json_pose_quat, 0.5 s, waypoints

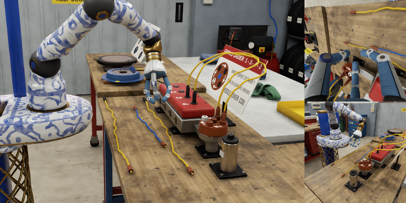R 467 -120 1022, -1 -57 -82, 39 75 -53, 30, tips 0 -23 147, 20 12 147, -20 12 146. Base. Camera 150 -1378 1437, 22 92 -31, 97 -22 2
{"arm": {"position": [0.467, -0.120, 1.022], "rotation": [0.054, 0.191, 0.935, -0.295], "gripper": 0.030, "thumb": [0.000, -0.023, 0.147], "index": [0.020, 0.012, 0.147], "middle": [-0.020, 0.012, 0.146]}, "base": [0.000, 0.000, 0.000]}

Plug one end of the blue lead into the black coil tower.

{"arm": {"position": [0.481, -0.103, 0.874], "rotation": [0.030, -0.060, 0.904, -0.422], "index": [0.021, 0.012, 0.146], "middle": [-0.021, 0.012, 0.147]}}
